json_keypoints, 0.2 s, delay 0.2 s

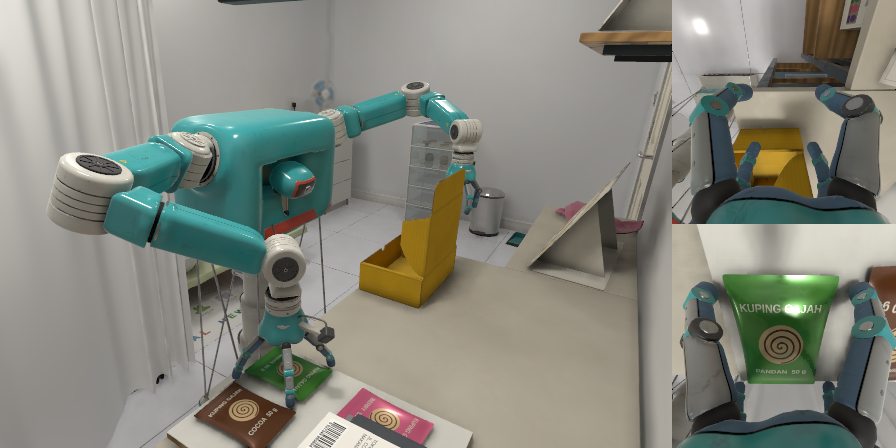R 396 -376 821, 0 0 -100, -70 -71 0, 126, tips 0 -83 117, 83 0 117, 0 83 117, -83 0 117. L 454 356 950, 2 0 -100, 71 71 2, 89, tips 0 51 123, 51 0 123, 0 -51 123, -51 0 123. Base. Camera 804 -855 1327, -51 79 -34, 84 55 2
{"right": {"points": [396.6, -376.2, 941.2, 447.5, -323.8, 821.3, 345.3, -428.2, 821.2], "thumb": [0.0, -82.7, 117.1], "index": [82.7, 0.0, 116.9], "middle": [0.0, 82.8, 117.0], "ring": [-83.1, 0.0, 116.7]}, "left": {"points": [450.9, 355.3, 1070.4, 492.2, 394.0, 951.4, 415.0, 317.2, 949.5], "thumb": [0.0, 51.0, 123.2], "index": [51.1, 0.0, 123.5], "middle": [0.0, -51.3, 123.4], "ring": [-51.5, 0.0, 123.4]}, "base": [0.0, 0.0, 0.000]}

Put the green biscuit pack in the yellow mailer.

{"right": {"points": [396.3, -376.1, 941.0, 446.1, -324.8, 821.0, 346.2, -426.9, 821.0], "thumb": [0.0, -67.6, 122.9], "index": [66.3, 0.0, 123.0], "middle": [0.0, 66.7, 123.2], "ring": [-67.0, 0.0, 123.0]}, "left": {"points": [451.0, 355.3, 1070.4, 492.4, 394.2, 951.3, 415.0, 317.1, 949.4], "index": [50.7, 0.0, 123.7], "middle": [0.0, -51.3, 123.6], "ring": [-51.8, 0.0, 123.4]}, "base": [0.1, 0.0, 0.000]}
